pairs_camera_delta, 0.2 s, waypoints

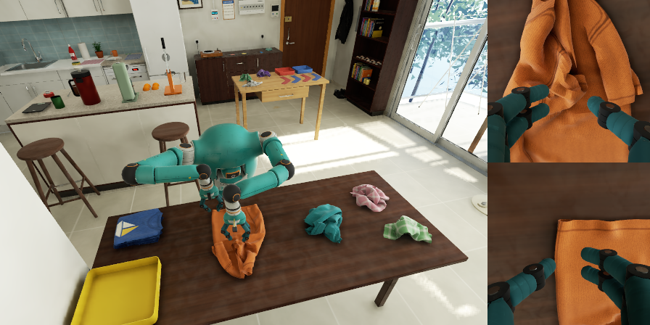R -151 229 1241, 13 80 59, 97 -22 9, 27, tips 0 -23 145, 12 21 147, -12 21 146. L -30 321 1071, 7 86 50, -100 6 3, 41, tips 0 29 145, 12 -29 146, -12 -29 146. Base. Camera 959, -5 -82 -58

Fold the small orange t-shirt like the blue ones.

R: grip=+1 thumb thumb_x=+0 thumb_y=+0 thumb_z=+0 index index_x=+0 index_y=+1 index_z=+0 middle middle_x=+0 middle_y=+0 middle_z=+0 | L: position x=-4 y=+13 z=+8 rotation rx=+1.4 ry=+0.3 rz=+0.4 grip=-5 thumb thumb_x=+0 thumb_y=-2 thumb_z=+0 index index_x=+0 index_y=+2 index_z=+0 middle middle_x=+0 middle_y=+2 middle_z=+0 | base forward=+0 left=+0 turn_left=+0.0
